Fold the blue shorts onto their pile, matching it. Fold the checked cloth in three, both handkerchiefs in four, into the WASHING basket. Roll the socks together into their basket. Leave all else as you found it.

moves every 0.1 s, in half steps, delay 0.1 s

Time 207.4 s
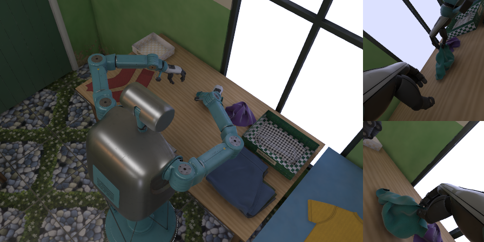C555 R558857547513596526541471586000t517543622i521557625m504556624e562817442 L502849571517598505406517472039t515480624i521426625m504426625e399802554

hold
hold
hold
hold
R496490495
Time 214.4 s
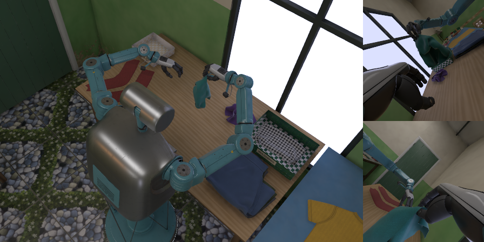C555 R537796531460582541442443559000t517543622i521557625m504556624e568803437 L499834567545588487415547524039t515480624i521426625m504426625e393806552

hold
R497500499500498500500 L503498497495500503500m500501500
R492500497500496500500 L506496495490500507500t500498500i500502500m500502500
R489500494500494500500 L512494492487500510500t500495500i500503500
R486500493500494500500 L515492489482500513500t500498500i500501500m500502500
R483500492500492500500 L517490485478500515500t500498500i500501500e531488510
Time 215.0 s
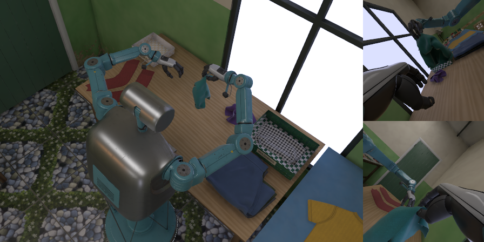C555 R536796530459582539441443557000t517543622i521557625m504556624e568804437 L500833566540589480412544520035t516478624i521428625m504428625e397806553

R482498490500492500500 L517488485476500515500t500493499i500505499m500504499
R482498490500492500500 L518490487477500517500t499500500i500501500m500501500
R482500490500492500500 L519490485477500517500t500495499i500503499m500502499
R481502493500490500500e499498503 L519490485476500515500t500501501i500500501m500501501
R481500493500490500500 L517490485476500515500t500497501i500503501m500504501
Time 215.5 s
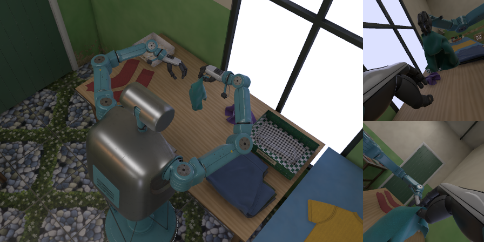C555 R531796528456582536437443552000t517543622i521557625m504556624e568804438 L505830561527588461407534512028t515474624i521431625m504430625e406804556

R481498491500492500500 L518492487476500515500
R481500491500492500500 L518490487474500516500t500496500i500505500m500506500
R482502490500492500500 L517490485475500518500t500495499i500504499m500502499
R482500490500492500500 L519492485477500517500t500490497i500507498m500504498e538490502
R482500490498492501500 L519492485476502515500t500497500i500504500m500503500e538490500
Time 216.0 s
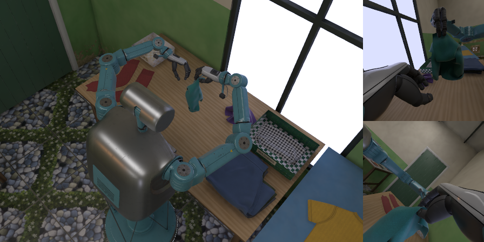C555 R526796525453582533433443547000t517543622i521557625m504556624e567804438 L509827556514580441402521506019t515469624i521436625m504436625e417802557

R481500491500490500500 L517492485476500515500t500497500i500502500m500502500
R481500493500492500500 L517494485476500515500t500504501i500499501m500500501
R483498492500492500500 L517492485476500515500t500498500i500503500m500504500
R483500492500492500500 L517492485479500516500i500502500m500501500
R483500492501492502500 L516494486480500514500t500500501i500501500m500502500
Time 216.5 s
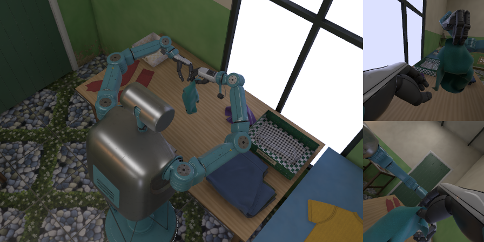C555 R521796523451582529429443542000t517543622i521557625m504556624e566805440 L513824552503566425400507503012t515466624i521440625m504440625e426802557

R487500495501494502500 L513496490483500510500t500501500
R491500495500496500500 L507496492488500508500t500495498i500504499m500503499e519512498
L505498496494500505500t500498500i500502500m500502500
Lt500496499i500502499m500501499
Lt501490497i500505498m500503499
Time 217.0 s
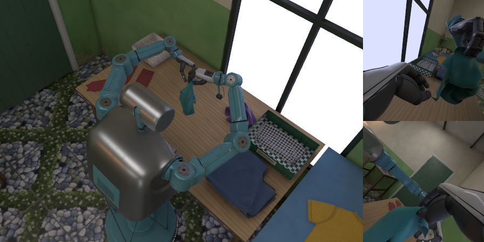C555 R518796521450582527428443539000t517543622i521557625m504556624e566805440 L515823549498557418400500502006t515463623i521443625m504442625e431804556

Lt500501501i500501501m500501501
Lt500499500i500500501m500500501
Lt500494498i499504498m500502499
Lt500502501i500499500m500501500
hold
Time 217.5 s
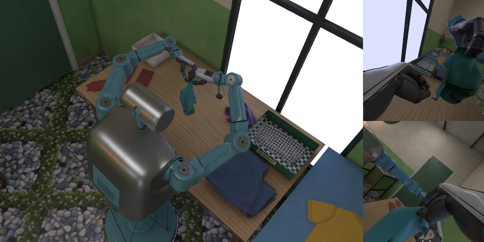C555 R518796521450582527428443539000t517543622i521557625m504556624e566805440 L516823549498557418400500502000t516458622i521446624m504444624e431804556

Lm500499501
Lt500504501i500498501m500498500
hold
Lt500504500i500497500m500497500
L499500498
L498502496t500503500i500497500m500497500
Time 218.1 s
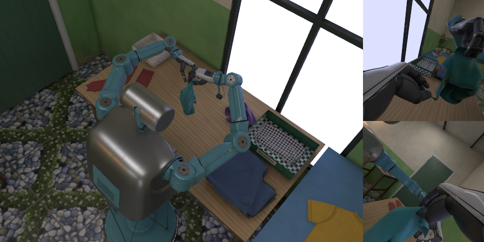C555 R518796521450582527428443539000t517543622i521557625m504556624e566805440 L515823549498557418400500502009t515465624i521441625m504441625e431804556

L500502496t500503500i500496500m500496500
L500502496t500503500
L499504494t500504500i500496500m500496500
L501504493
L500504491t500505500i500495500m500495500
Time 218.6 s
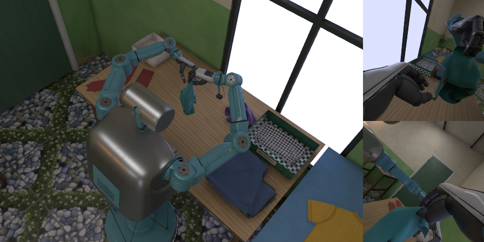C555 R518796521450582527428443539000t517543622i521557625m504556624e566805440 L515824548498557418400500502019t515470624i521436625m504436625e430804556

L500504491t500503500i500497500m500497500
L498506490t500505500i500495500m500495500
L499506489t500503500i500497500m500497500
L499506489t500506500i500495500m500495500
L499506489t500504500
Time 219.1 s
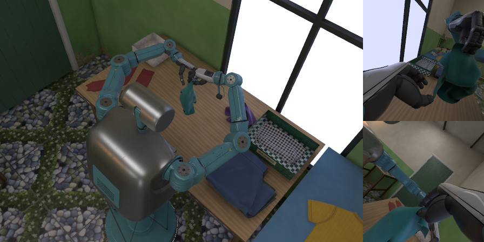C555 R518796521450582527428443539000t517543622i521557625m504556624e566805440 L515825545498557418400500502031t515476624i521430625m504430625e428805556

L500506487
L500508485
L499512483
L500514480
L499514478
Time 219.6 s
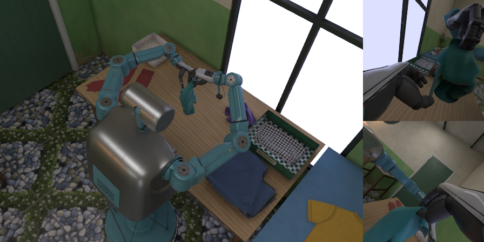C555 R518796521450582527428443539000t517543622i521557625m504556624e566805440 L515828541498557418400500502036t515478624i521428625m504428625e426807556

L499516478
L499516478
L500516480
L500512485
L499508489
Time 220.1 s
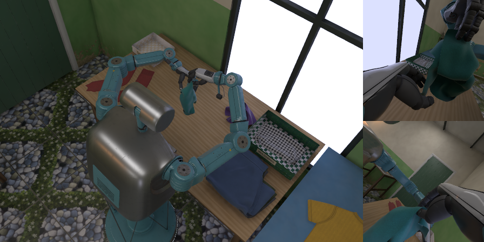C555 R518796521450582527428443539000t517543622i521557625m504556624e566805440 L515832535498557418400500502036t515478624i521428625m504428625e423809556

L499504494
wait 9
Lt500498500i500501500m500501500
Lt500496500i500502500
Lt500499500i500501500
Lt500499500i500501500
Lt501492498i500505499m500503499
Lt500499500i500503500m500503500
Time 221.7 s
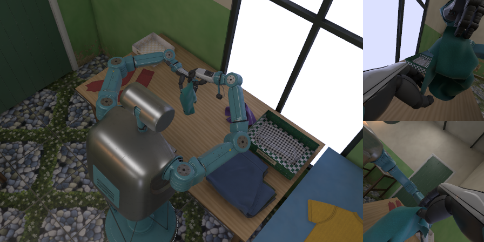C555 R518796521450582527428443539000t517543622i521557625m504555624e566805440 L515832535498557418400500502030t515475624i521430625m504429625e423809556

Lt501494499i500504499m500502500
Lt500503501i500499501m500499501
Lt500499500i500501500m500501500
Lt500503500i500499500m500500501
Lt500499500i500502500m500501500
Lt500492498i500506499m500503499
Lt501485497i500510498m500505498
Lt500502501i500499500m500501500
Lt499506502i500498501
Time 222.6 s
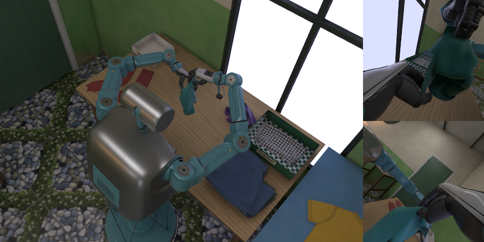C555 R518796521450582527428443539000t517543622i521557625m504555624e566805440 L515832535498557418400500502012t516464622i521440624m504435624e423809556

Lt499507502i500497501
Lt500496499i500504500m500502500
Lt500498500i500502500m500503500
Lt500496500m500501500
Lt500502501
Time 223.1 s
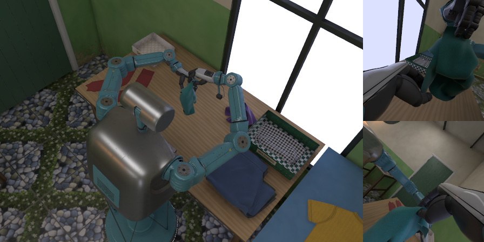C555 R518796521450582527428443539000t517543622i521557625m504555624e566805440 L515832535498557418400500502016t515468624i521438625m504435625e423809556

Lt500499500i500501500m500501500
Lt501494498i500505499m500504499
Lt500499500i500502500m500503500
Lt500497500i500501500m500501500
Lt499504501i500498501
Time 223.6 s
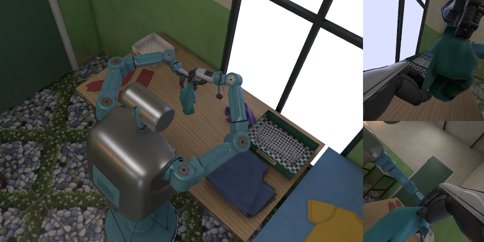C555 R518796521450582527428443539000t517543622i521557625m504555624e566805440 L515832535498557418400500502012t515465624i521440625m504437625e423809556

Lt499500500i500501500m500501500
Lt500493498i500505498m500503499
Lt500500501i500499500m500502500
Lt501497500i500502500
Lt500504501i500496501m500499501
Lt500499500i500499500m500500501
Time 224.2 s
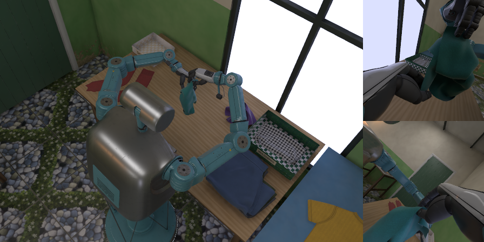C555 R518796521450582527428443539000t517543622i521557625m504555624e566805440 L515832535498557418400500502008t515464624i521442625m504439625e423809556

Lt500493498i500503499m500503499
Lt500498500i500502500m500503500
Lt500497499i500501500m500502499
Lt501492497i500504498m500503499
Lt502483493i499510496m500506497
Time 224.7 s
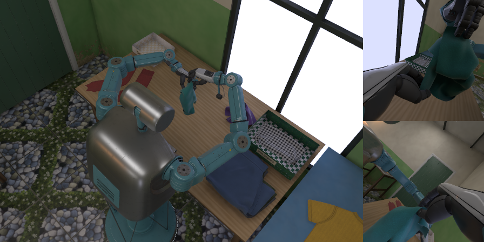C555 R518796521450582527428443539000t517543622i521557625m504555624e566805440 L515832535498557418400500502004t515461623i521443625m504442625e423809556

Lt502484494i499510496
hold
hold
Lt502486494m501503499
Li500511496
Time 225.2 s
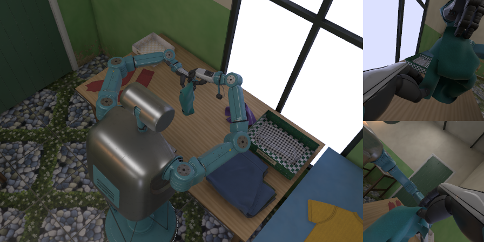C555 R518796521450582527428443539000t517543622i521557625m504555624e566805440 L515832535498557418400500502000t515457622i521443624m504445623e423809556

hold
Lt502486494
Lm500503499
hold
hold
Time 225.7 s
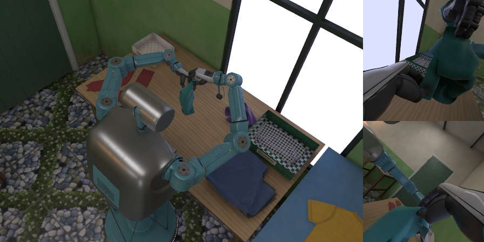C555 R518796521450582527428443539000t517543622i521557625m504555624e566805440 L515832535498557418400500502000t515457622i522444624m505446624e423809556

hold
hold
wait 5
R502502499 L491490509502498499500
R503504497500502500500 L480478518503496501500
R506506493500504500500 L466462527504494500500
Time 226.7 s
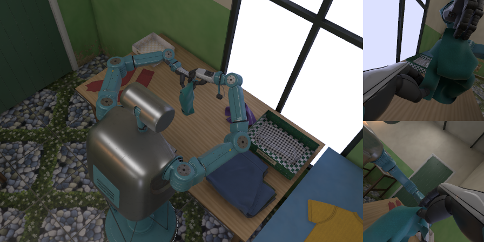C555 R519797521450582527428443539000t517543622i521557625m504555624e566806440 L513830537499558419400500501000t515457622i522444624m504446624e421808556

R507508490500506500500 L460452532504492500500e457468502
R508510490500506500500 L458444533507490501500
R508514490500506500500 L460438527507490501500
R509516491500506500500 L467434520506490499500
R509516491498506501500 L476432511506490499500
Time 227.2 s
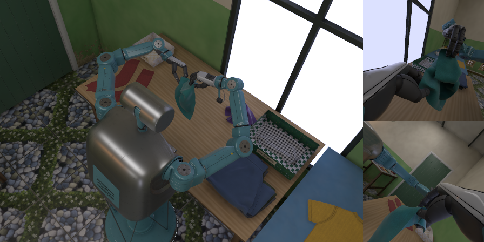C555 R521799519451582530430443543000t517543622i521557625m504555624e568808436 L504817544505562422400500493000t515457622i522444624m504446624e412801557

R509516491500508500500 L484428503510488502500t502486494
R509518491500510500500 L489426496512486503500
R507520490500510500500i499487495e513508472 L491428491514484502500e481456493
R507518492500510500500 L493432490514486502500
R506514493500508500500 L492444493512488503500
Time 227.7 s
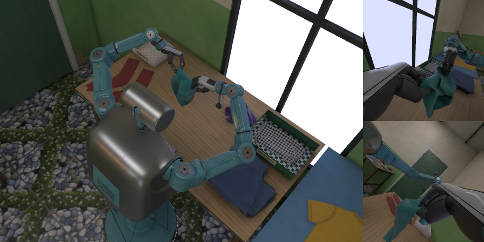C555 R523804517454582534434443549000t517543622i522557625m504556624e572811428 L500797543514571431402500479000t515456622i522444624m504446624e405790555

R505512496 L496458495510490502500t502486494
R504508498500502500500 L497476499m500503499
R502504499
hold
hold
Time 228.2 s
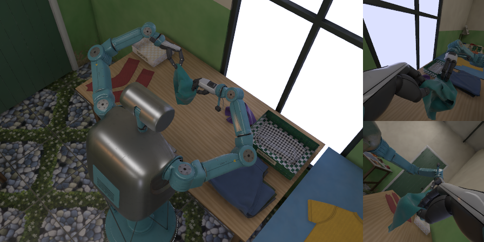C555 R524806516455582535436442550000t516542623i522556625m504557624e572813427 L500791543517574435403500475000t516456622i522443625m504445624e404787555

hold
hold
hold
Rt501514494
Rt501513495i498488496
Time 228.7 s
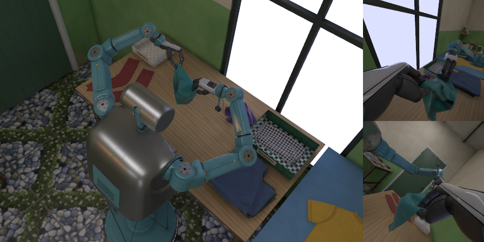C555 R524806516455582535436442550000t516542623i522556625m504557624e572813427 L500791543517574435403500475000t516456622i522443625m504445624e404787554

Rt501512495i498489496m500495498
Rt500508497i499492497m500497499
Rt500499500i500499499m500501500
Rt500492501i500504500m500504501 L498498501
R502500499t500491502i500505501
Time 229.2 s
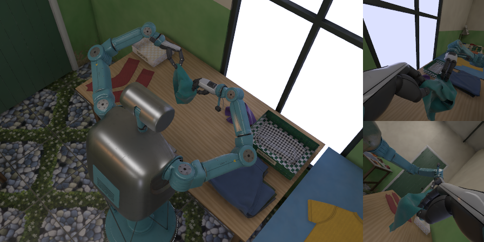C555 R524806516455582535436443550003t515539623i521557625m504558625e572813427 L500791543517574435403500475000t515456622i522443625m504445624e404787555

Rt500491502i500505501m500503501
Rt500495500i500503500m500502500
R500500500t500497500i500503500m500503500 L500500500
R502500499t500499500i500501500m500501500 L500498500
R502502499t500496500i500504500m500504500
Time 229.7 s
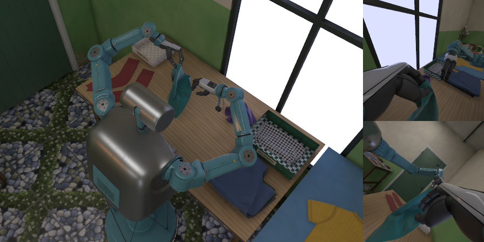C555 R524806516455582535435443551017t515531624i521563626m504563625e572813426 L499791543517574435403500475000t515456622i522443625m504446624e404787554

R501502497t500498500i500502500m500502500 L502496499
R503502497t500495500i500506500m500506500
R503500497500502500500t500498500i500502500m500502500 L500496500
R503502497500506500500t500495500i500505500m500505500 L500496500503498501500
R504504494500512500500t500498500i500501500m500501500 L497492499505494502500
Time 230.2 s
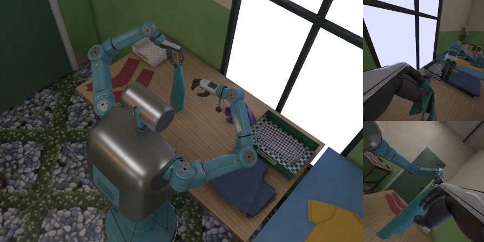C555 R525807515456582536437443552026t515526624i521567625m504567625e573813425 L500790543517575436403500474000t515456622i522443625m504446624e405786554

R504508489500514500500t500497500i500503500m500503500 L497490499508492503500
R506510484500516500500 L496488500508492503500
R506512480500516500500t500498500i500502500m500502500 L496486500508492503500
R506514475500516500500t500498500i500502500m500502500 L496482500507492501500
R507516472500516500500t500498500 L494480501507492501500
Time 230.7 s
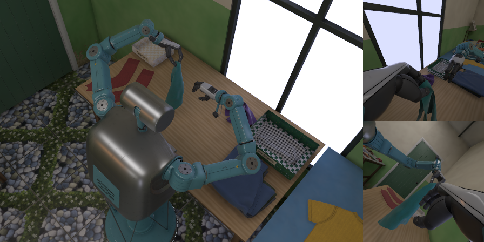C555 R526809511462582542445443560033t515523624i521571626m504571625e576814415 L499787543519579442405500467000t515456622i522443625m504446624e403784554

R511518471500516500500t500498500i500502500m500502500 L492478502506492504500
R511522466498516501500 L492476502506492504500
R512524464498516501500t500498500m500502500 L492474502508492503500
R514524463500516500500i500501500 L490472502508492503500
R513526461500516500500t500498500i500501500e504496437 L489470501508494503500
